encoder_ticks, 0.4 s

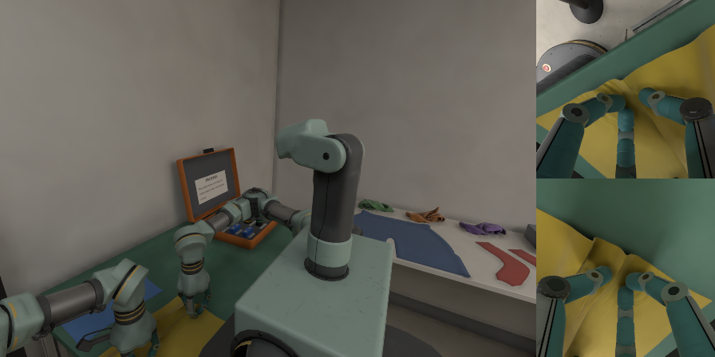R joints 88 29 -97 115 -125 100 56, 418 -93 17, -3 0 -100, -100 0 3, 13, tips 0 -25 147, 8 4 147, -8 5 146. L joints 96 28 -108 117 -117 89 62, 416 94 16, -1 0 -100, 100 0 -1, 13, tips 0 25 148, 8 -5 147, -9 -5 146. Torso joints 330. Base. Camera -47 337 622, 46 -84 -28, -87 -48 4
3052,2377,941,3362,631,3188,2683,13,0,-25,147,8,4,147,-8,5,146,3141,2363,825,3375,713,3056,2758,13,0,25,148,8,-5,147,-9,-5,146,330,0,0,2048

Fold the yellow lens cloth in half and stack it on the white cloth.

3058,2378,945,3364,643,3195,2678,11,0,-21,147,8,4,147,-9,5,146,3147,2364,828,3375,725,3063,2751,11,0,22,147,9,-5,147,-9,-5,146,330,0,0,2048
